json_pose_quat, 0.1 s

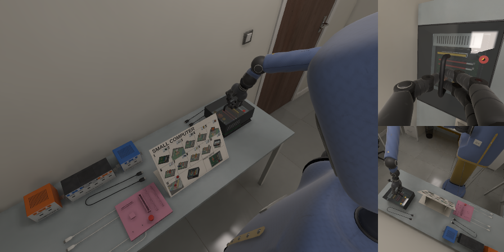R 741 -650 170, 40 -3 -92, -92 5 -40, 6, tips 0 -14 176, 15 15 178, -15 14 178. Base. Camera 135 196 1065, 52 -42 -74, -65 -76 -3
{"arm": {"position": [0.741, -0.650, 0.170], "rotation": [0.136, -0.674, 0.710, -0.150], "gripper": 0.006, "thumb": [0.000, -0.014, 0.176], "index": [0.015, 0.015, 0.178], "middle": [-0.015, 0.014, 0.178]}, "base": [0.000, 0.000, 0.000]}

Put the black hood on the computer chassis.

{"arm": {"position": [0.740, -0.650, 0.163], "rotation": [0.136, -0.674, 0.710, -0.149], "gripper": 0.000, "thumb": [0.000, 0.003, 0.169], "index": [0.015, 0.001, 0.173], "middle": [-0.015, -0.001, 0.172]}}
